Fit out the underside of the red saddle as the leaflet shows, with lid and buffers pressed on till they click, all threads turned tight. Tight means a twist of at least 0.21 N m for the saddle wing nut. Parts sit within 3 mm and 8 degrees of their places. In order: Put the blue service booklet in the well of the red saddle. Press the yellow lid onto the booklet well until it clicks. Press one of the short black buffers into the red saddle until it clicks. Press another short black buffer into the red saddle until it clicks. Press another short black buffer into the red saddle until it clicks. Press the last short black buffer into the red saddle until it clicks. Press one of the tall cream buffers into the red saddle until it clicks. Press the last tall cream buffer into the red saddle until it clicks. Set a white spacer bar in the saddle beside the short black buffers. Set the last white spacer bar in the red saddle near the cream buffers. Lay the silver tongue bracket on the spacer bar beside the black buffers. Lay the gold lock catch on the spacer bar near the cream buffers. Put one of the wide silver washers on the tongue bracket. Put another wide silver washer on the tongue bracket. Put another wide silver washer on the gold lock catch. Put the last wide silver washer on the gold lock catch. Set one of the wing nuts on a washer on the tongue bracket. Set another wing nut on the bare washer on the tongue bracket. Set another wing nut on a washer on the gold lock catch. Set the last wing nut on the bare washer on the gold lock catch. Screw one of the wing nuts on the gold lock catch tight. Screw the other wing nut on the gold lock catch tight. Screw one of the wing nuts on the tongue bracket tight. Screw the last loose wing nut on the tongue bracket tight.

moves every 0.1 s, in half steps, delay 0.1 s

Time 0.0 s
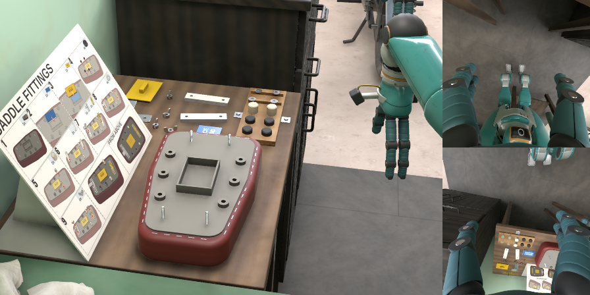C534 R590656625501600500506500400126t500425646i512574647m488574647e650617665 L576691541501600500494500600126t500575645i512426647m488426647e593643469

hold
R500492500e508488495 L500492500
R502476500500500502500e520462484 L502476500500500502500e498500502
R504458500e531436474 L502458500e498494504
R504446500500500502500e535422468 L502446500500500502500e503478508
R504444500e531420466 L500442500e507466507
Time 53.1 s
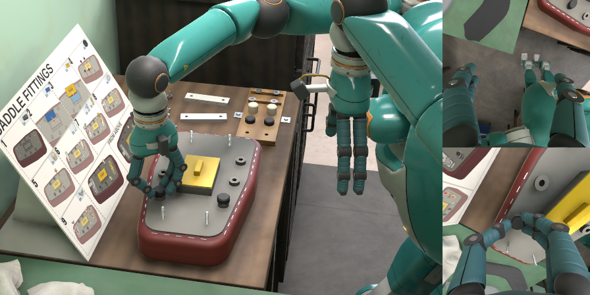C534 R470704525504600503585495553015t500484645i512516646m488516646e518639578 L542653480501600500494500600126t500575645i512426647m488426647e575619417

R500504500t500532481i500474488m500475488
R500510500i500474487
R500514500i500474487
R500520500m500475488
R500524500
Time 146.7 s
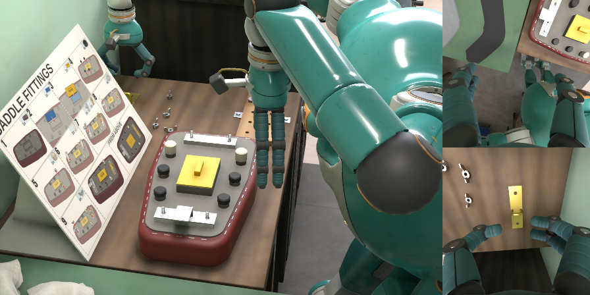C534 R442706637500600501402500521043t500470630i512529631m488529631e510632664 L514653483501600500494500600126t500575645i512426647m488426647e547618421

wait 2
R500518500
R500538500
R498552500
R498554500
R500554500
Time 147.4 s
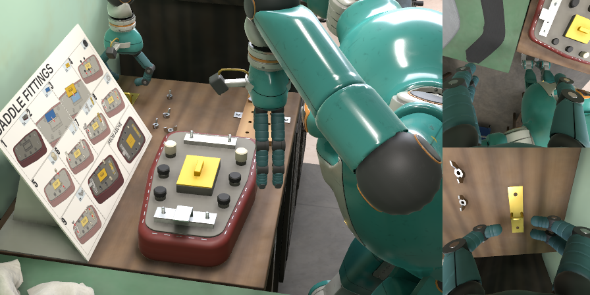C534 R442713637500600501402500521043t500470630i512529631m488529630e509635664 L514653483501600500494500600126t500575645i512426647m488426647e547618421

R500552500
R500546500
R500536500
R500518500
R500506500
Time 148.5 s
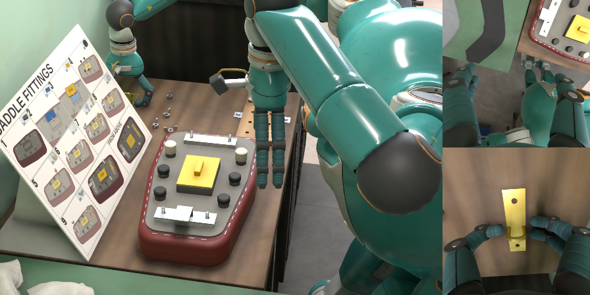C534 R442726637500600501402500521039t500472629i512528630m488528630e507641663 L514653483501600500494500600126t500575645i512426647m488426647e547618421

Ri500495500m500495500
Ri500495500
R500500500t500502500i500495500m500495500
Rt500503500i500495500m500495500
Rt500503500i500495500
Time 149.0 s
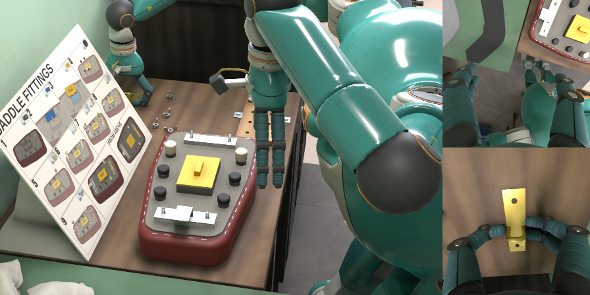C534 R442726637500600501402500521027t500476629i512520630m488520630e507641663 L514653483501600500494500600126t500575645i512426647m488426647e547618421

Rt500499500i500501500m500501500
Rt500502499i500499499m500499499
Rt500503498
Rt500504498i500497499m500497499
Rt500504499
hold
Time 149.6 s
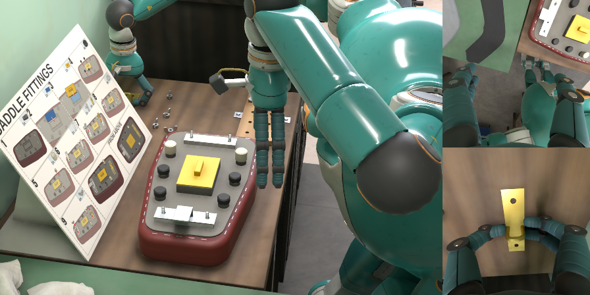C534 R442726637500600501402500521024t500477629i512518630m488518630e507641663 L514653483501600500494500600126t500575645i512426647m488426647e547618421

hold
R511482493500504500500i500497499m500497499
R526462483500510500500
R547444471500520500500t500505498i500495499m500495499
R568436458500534498500
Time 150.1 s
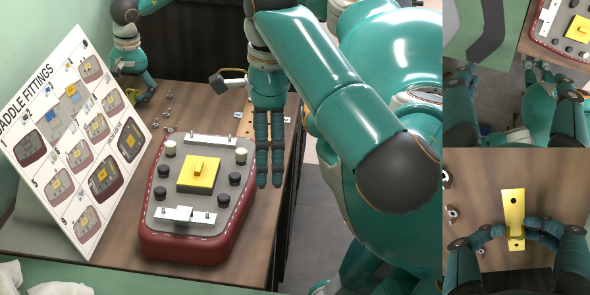C534 R446721635500600501404500526024t500478629i512519630m488519630e509639665 L514653483501600500494500600126t500575645i512426647m488426647e547618421

R579432451500546498500e539452522
R581432449500554500500
R585434448500560500500
R585436446500564498500
R584454436498568498500
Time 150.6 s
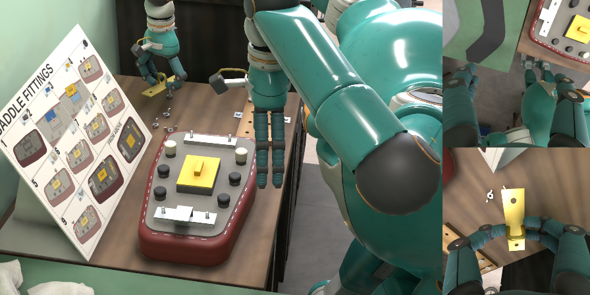C534 R467703622499600502426498567024t500478629i512518631m488518631e520628671 L514653483501600500494500600126t500575645i512426647m488426647e547618421

R578474423498568498500
R564490406500568498500e468480467
R548498392500566498500e446476448
R540500387500562498500
R538502387498558498500
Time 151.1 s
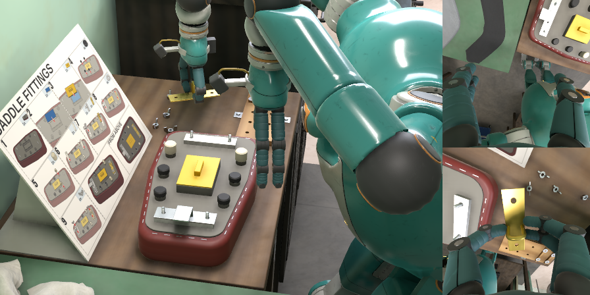C534 R485698598500600502478498598024t500478629i512518631m488518631e516622665 L514653483501600500494500600126t500575645i512426647m488426647e547618421

R535508398498548498500t500506498i500495497m500495497
R530512410498538498500
R523514433500526500500e463490442
R513514456500516500500
R506508479
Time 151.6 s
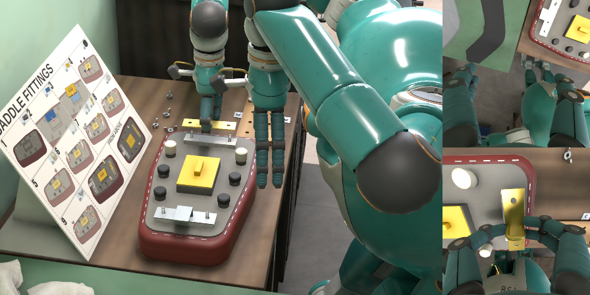C534 R493701575501600501513498599024t500478630i512518631m488518631e501619646 L514653483501600500494500600126t500575645i512426647m488426647e547618421

hold
hold
hold
hold
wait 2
R502512498502502502500
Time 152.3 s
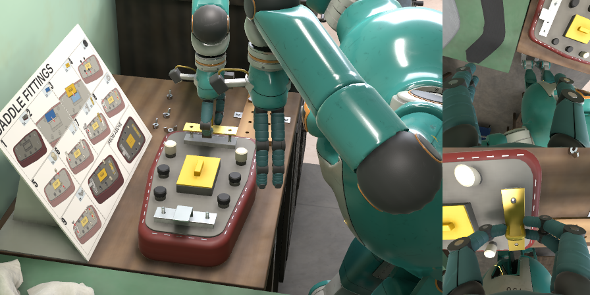C534 R493701573501600501515499599024t500478630i512518631m488518631e500619644 L514653483501600500494500600126t500575645i512426647m488426647e547618421

R504522496504502504500
R502526498
R500524500
R500516500
R502506500
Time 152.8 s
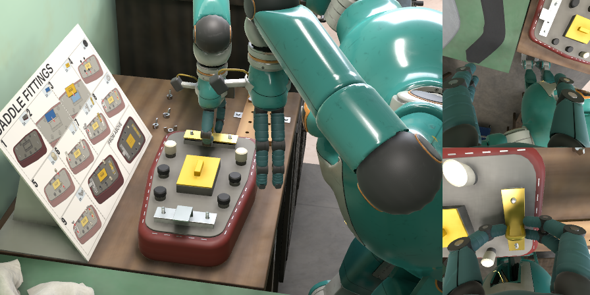C534 R493706573499600503516497599024t500478630i512518631m488518631e497622641 L514653483501600500494500600126t500575645i512426647m488426647e547618421

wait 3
Rt500503499i500497499m500497499
Rt500501500i500499500m500499500
Rt500498500i500502500m500502500
Rt500497500i500503500m500503500
Rt500496500i500505500m500505500
Rt500493500i500509500m500509500
Rt500495500
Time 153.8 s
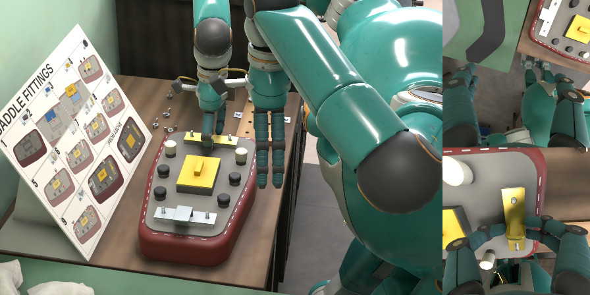C534 R494707573500600503516497599029t500475630i512521631m488521631e497622641 L514653483501600500494500600126t500575645i512426647m488426647e547618421

Rt500497500
hold
hold
Rt500501500
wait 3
R500474500500498500500t500505500i500494500m500495500
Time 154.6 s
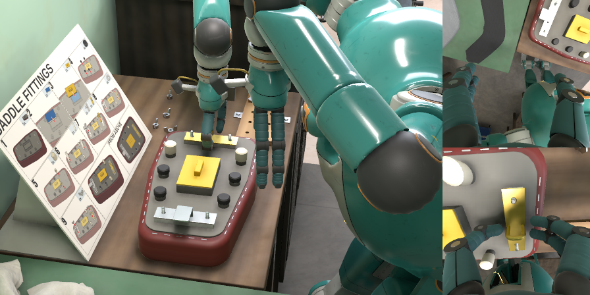C534 R494707573499600503516497599040t500471630i512528631m488528631e497622641 L514653483501600500494500600126t500575645i512426647m488426647e547618421

R498444504500494500500
R495422525500472500500m500495500
R488420552500448500500t500503500i500494500m500495500
R479446585500428498500m500495500
R473478606500414498500t500502500e557546600
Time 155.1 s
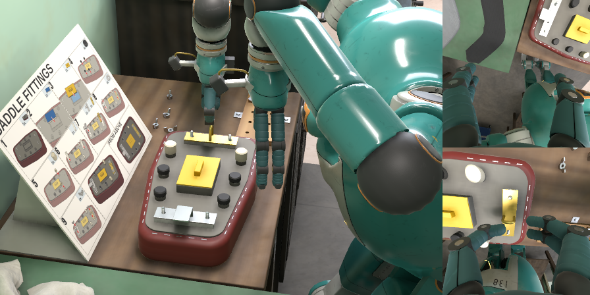C534 R492693578499600503496497600030t500476630i512522631m488523631e504617649 L514653483501600500494500600126t500575645i512426647m488426647e547618421

R472504610500410498500t500503500e555568597
R473516606502410500500t500500499i500498499m500498499
R473520600500410500500t500504497i500496498m500495498
R476534597502410500500t500502500i500500499m500500499
R476546595502410500500i500501500m500501500
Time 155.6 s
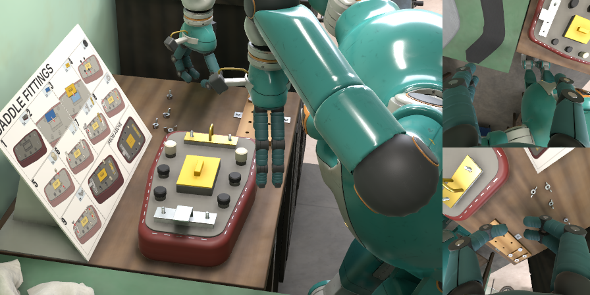C534 R485693606499600501425499566023t500478629i512518630m488518630e520628671 L514653483501600500494500600126t500575645i512426647m488426647e546619421

R474556595502414500500t500500501m500502501
R476560591502424500500
R480554575500444500500
R486540552500464500500
R493520525
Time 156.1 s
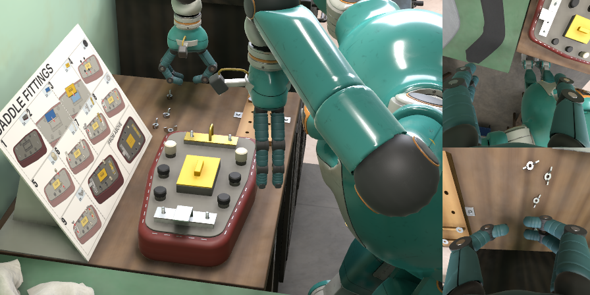C534 R479707630500600501400500502022t500480629i512518630m488519630e533633680 L514653483501600500494500600126t500575645i512426647m488426647e546619421

hold
hold
hold
hold
B499501498
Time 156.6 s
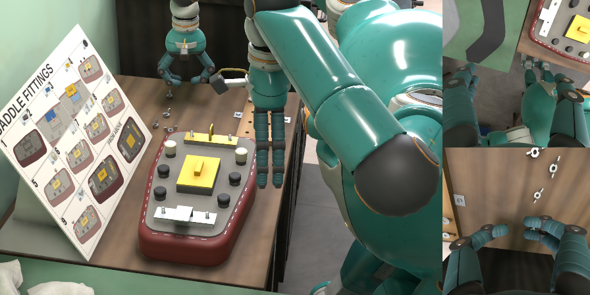C534 R478709633500600501400500495022t500480629i512518630m488519630e533633680 L514653483501600500494500600126t500575645i512426647m488426647e546619421

B494506489
R502500500 B487514475
B480523460
R506496495 B476528451
B474531447
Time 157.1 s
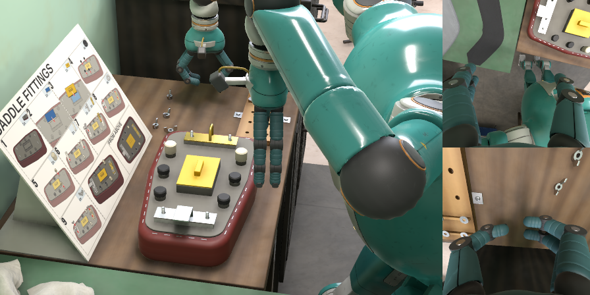C534 R489710635500600501400500502022t500480629i512518630m488519630e548633678 L514653484501600500501500600126t500575645i512426647m488426647e543619418

B475529450
B479524457
B486517470
B494508486
hold
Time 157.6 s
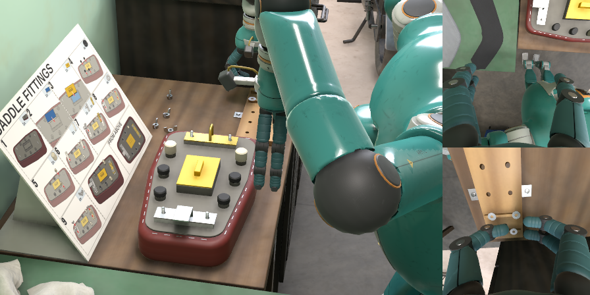C534 R518709635500600501402500519022t500480629i512518630m488519630e582633669 L517653482501600500518500598126t500575645i512426647m488426647e533619414

hold
hold
hold
hold
hold
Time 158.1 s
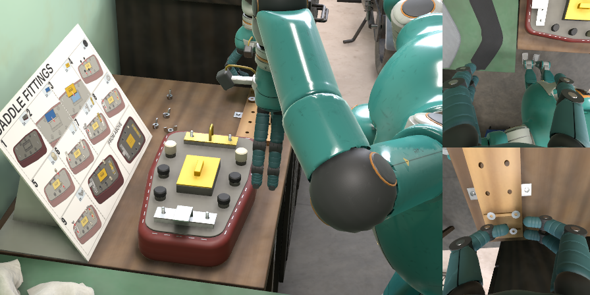C534 R517709636500600501402500519022t500480629i512518630m488519630e582633669 L517653482501600500518500598126t500575645i512426647m488426647e533619414

R500502502500498500500
R500500500
hold
R500500500
hold
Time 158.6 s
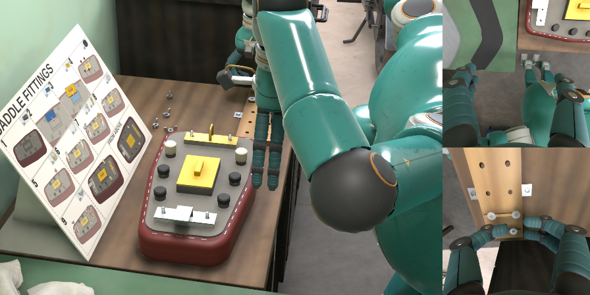C534 R517709636500600501402500518022t500480629i512518630m488519630e582633669 L516653482501600500518500598126t500575645i512426647m488426647e533619414

hold
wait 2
R500524498
R500548498
R502554498
R500544500500502500500
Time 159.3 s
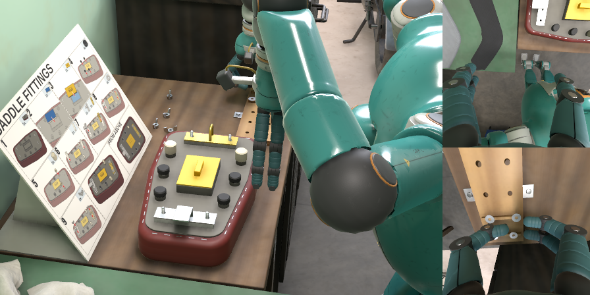C534 R518714636500600501402500518022t500480629i512518630m488519630e581635669 L516653482501600500518500598126t500575645i512426647m488426647e533619414

R500526500
R500510498
hold
hold
R500502500
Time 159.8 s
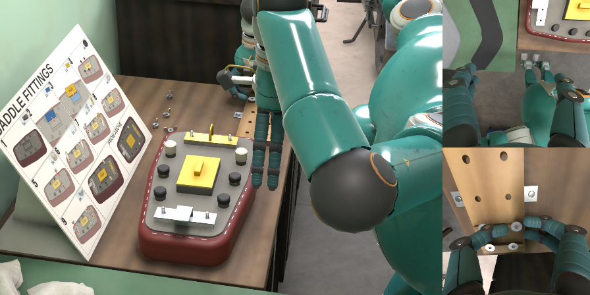C534 R518721636500600501402500519021t500480629i512518630m488519630e580637669 L516653482501600500518500598126t500575645i512426647m488426647e533619414

R500504500
hold
Rt500499501
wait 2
Rt500504501i500496500m500495500
hold
Rt500504501i500495500m500495500
Rt500503501i500495500m500495500
Rt500503501i500495500m500495500
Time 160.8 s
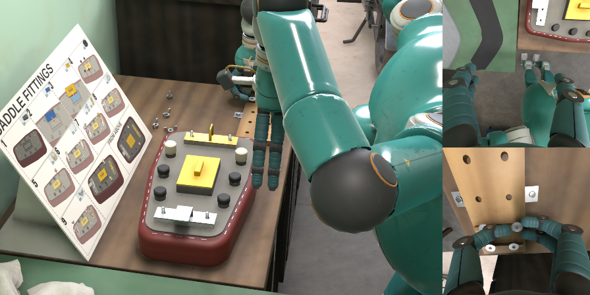C534 R518721635500600501402500519013t500484629i512514630m488514630e579637669 L517653482501600500518500598126t500575645i512426647m488426647e533619414

Ri500495500m500495500
Rt500503500i500495500m500495500
Rt500499500i500500499m500500499
Rt500502499i500498499m500498499
hold
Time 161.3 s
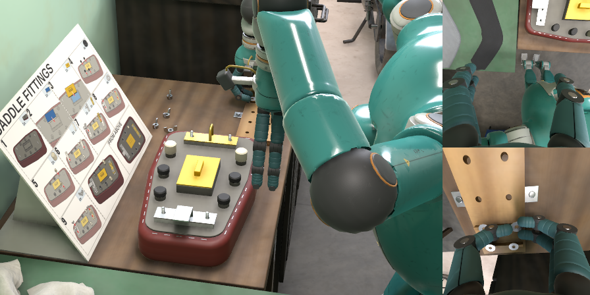C534 R518721635500600501402500519007t500486629i512510630m488510630e579637669 L516653482501600500518500598126t500575645i512426647m488426647e533619414

hold
Rt500503499i500497499m500497499
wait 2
R494480487500498500500
R489458469
R480438442500494500500
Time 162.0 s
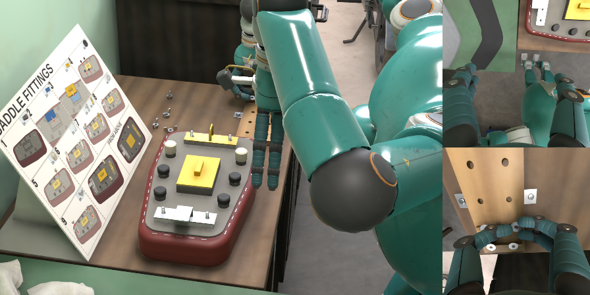C534 R517718633500600501402500518007t500486629i512510630m488509631e579637669 L516653482501600500518500598126t500575645i512426647m488426647e533619414

R471428419500492498500
R468426407500490498500e429486474
R465428403500488500500e424480466
R463434397500486500500
R462444394500486498500
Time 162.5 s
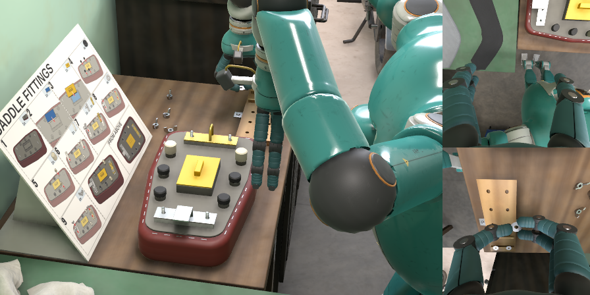C534 R510701614500600501401500510007t500486629i512510630m488509631e564633663 L516653482501600500518500598126t500575645i512426647m488426647e533619414

R462458390500486498500
R457468386500484500500e410490429
R457482382500484500500e413490419
R457492380500484500500e416496409
R457498380498484500500e423502402
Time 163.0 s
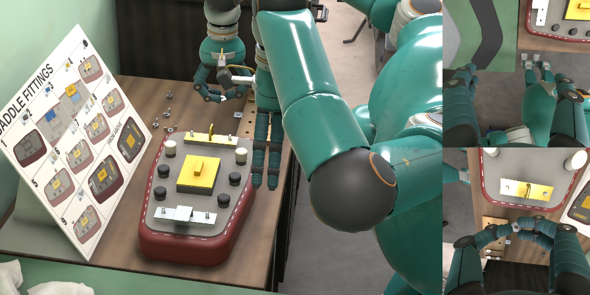C534 R498690580501600502400501495006t500486629i512509630m488509631e539631645 L516653482501600500518500598126t500575645i512426647m488426647e533619414

R457500382498484500500
R457500382500484502500
R457500382500482502500
R457502380498484500500
R459506382498486500500
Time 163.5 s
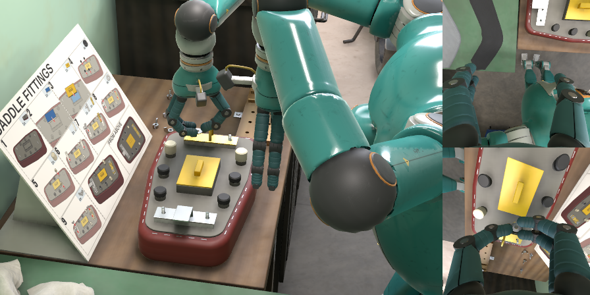C534 R486690548501600502402502479006t500486629i512509630m488509631e522632616 L516653482501600500518500598126t500575645i512426647m488426647e533619414

R459514384500486502500
R459524386500488502500
R460536396498490502500
R466542411498492502500
R475538436
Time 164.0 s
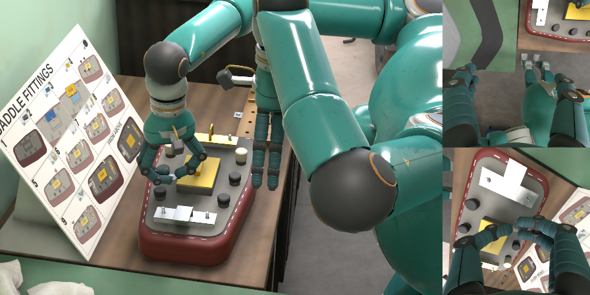C534 R476696518501600502405502469006t500486629i512509630m488509631e517637582 L516653482501600500518500598126t500575645i512426647m488426647e533619414

R484528462500496502500
R492516483
R497506494
hold
hold
hold
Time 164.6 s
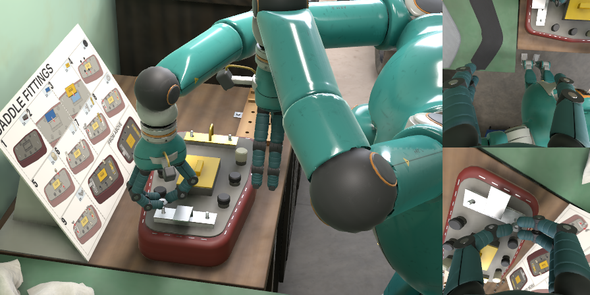C534 R473701510501600502406501466006t500486629i512509630m488509631e519642567 L516653482501600500518500598126t500575645i512426647m488426647e533619414

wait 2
R500508500498500500500
R500514500
R500518500498500500500
R500518500
R500518500
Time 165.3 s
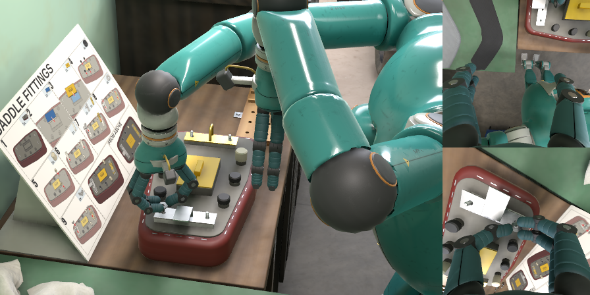C534 R473704510501600501406501466006t500486629i512509630m488509631e519643569 L516653482501600500518500598126t500575645i512426647m488426647e533619414

R500516500
R500510500
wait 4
Rt500502499i500499499m500499499
R500498500t500499500i500499500m500499500
Rt500498500i500502500m500502500
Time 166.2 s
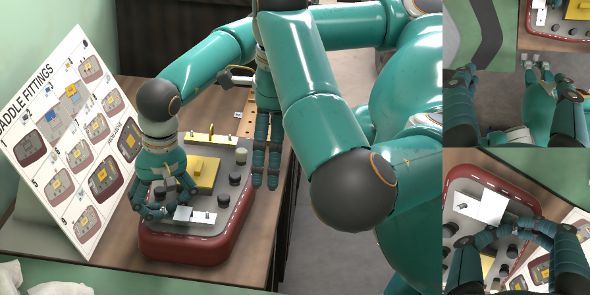C534 R473707510500600501406501466006t500486629i512509630m488509631e518645569 L516653482501600500518500598126t500575645i512426647m488426647e533619414

R500496500t500497500i500503500m500503500
Rt500496500i500506500m500506500
R500494502t500495500i500508500m500509500
R506480515500502500500i500507500
R514462533t500498500
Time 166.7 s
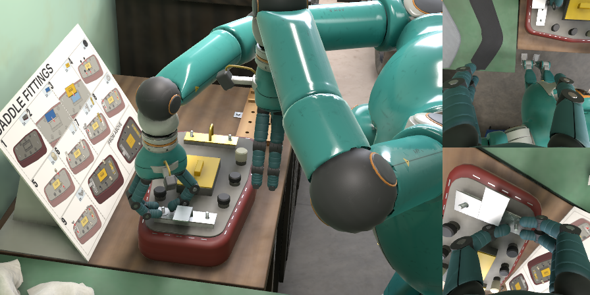C534 R473706510500600501406501466016t500482629i512514630m488514630e518644569 L516653482501600500518500598126t500575645i512426647m488426647e533619414

R524446558500506500500
R535438581500508500500e494450607
R543446600500510500500
R546462610500512498500
R549476615500514498500
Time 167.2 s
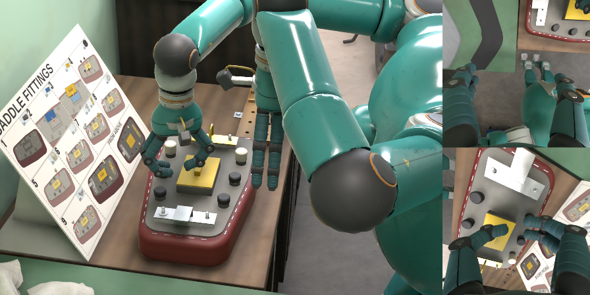C534 R480693528499600501404499472022t500480629i512519630m488519631e517634593 L516653482501600500518500598126t500575645i512426647m488426647e533619414

R549488617502514498500
R551496619502514498500
R551500619500516498500
R551500619500516498500e561492612
R549502617502516498500e570488603
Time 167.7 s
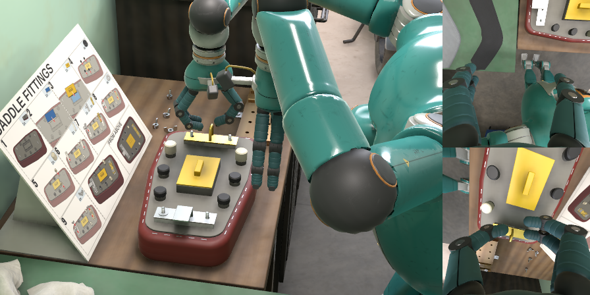C534 R493689559499600500401499485022t500480629i512519630m488519631e526631627 L516653482501600500518500598126t500575645i512426647m488426647e533619414

R549502617502516498500
R549500617500516500500
R549502617500516500500
R549504617502516498500
R549512615502516498500
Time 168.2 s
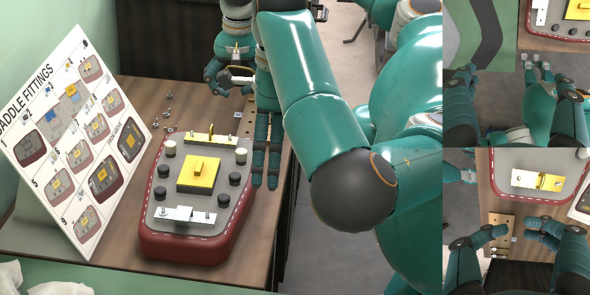C534 R505689588499600500400499498022t500480629i512519630m488519631e549630653 L516653482501600500518500598126t500575645i512426647m488426647e533619414

R549522615500514500500e611498556
R546534612500514500500e613496544
R546546608502512500500
R541558602502510500500
R538560592502510500500
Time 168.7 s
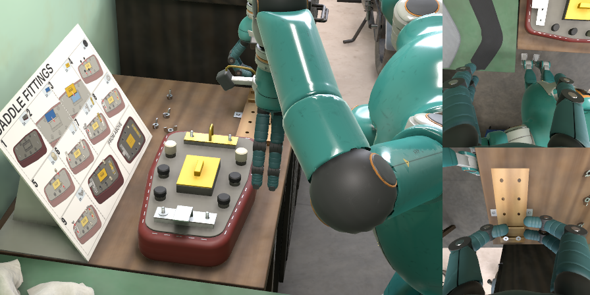C534 R520697621500600501401500513022t500480629i512519630m488519631e578630667 L517653482501600500518500598126t500575645i512426647m488426647e533619414

R530554573500508500500
R522542552500504500500
R511524527
R503508510
hold
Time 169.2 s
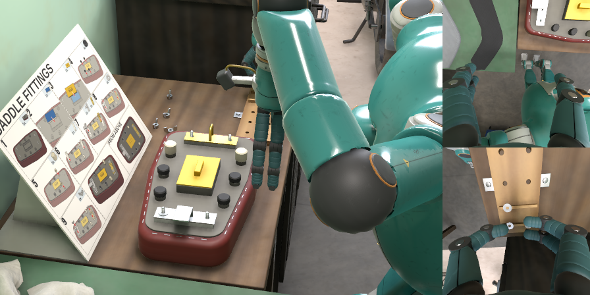C534 R527709638500600501402500519022t500480629i512519630m488519631e593631669 L516653482501600500518500598126t500575645i512426647m488426647e533619414

hold
hold
B495504500
B489511500
B485514500
B488511500
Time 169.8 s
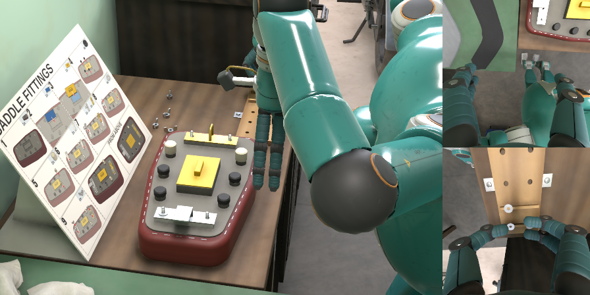C534 R528710637500600500402500519022t500480629i512519630m488519631e594631667 L518653481501600499518500598126t500575645i512426647m488426647e534619412

hold
hold
hold
hold
hold
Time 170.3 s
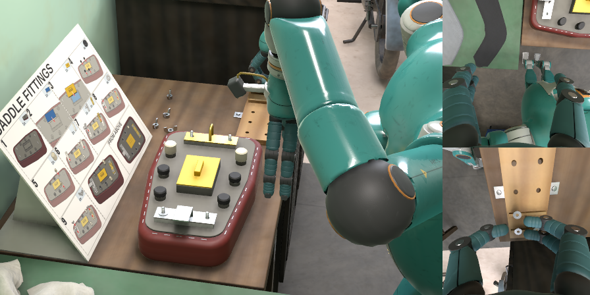C534 R531710634500600501402500519022t500480629i512519630m488519631e597631664 L520653477501600500518500598126t500575645i512426647m488426647e537619408

hold
hold
hold
hold
hold
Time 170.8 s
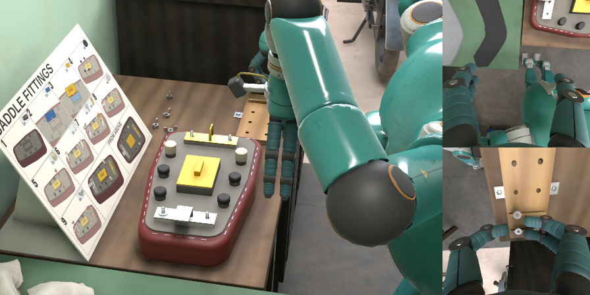C534 R531709633500600501402500519022t500480629i512519630m488519631e597631664 L520653477501600500518500598126t500575645i512426647m488426647e537619408

hold
hold
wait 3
R498524500
R496550500
R498556500
